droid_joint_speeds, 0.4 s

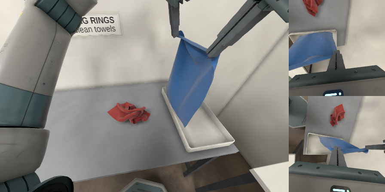R joints 130 39 -74 120 -65 94 -26, 451 -119 1252, 41 20 -89, 81 37 46, 2. L joints 116 15 -73 81 96 -95 5, 650 -23 1253, 37 -24 -90, 86 45 24, 2. Torso joints 620. Base. Camera 138 12 1351, 72 14 -68, 18 -98 0

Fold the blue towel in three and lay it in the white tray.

[0.00, -0.01, 0.00, 0.00, 0.00, 0.00, 0.01, 1.00, 0.00, 0.01, 0.00, 0.01, 0.00, 0.00, 0.00, 1.00, 0.000, 0.089, -0.159, -0.143]
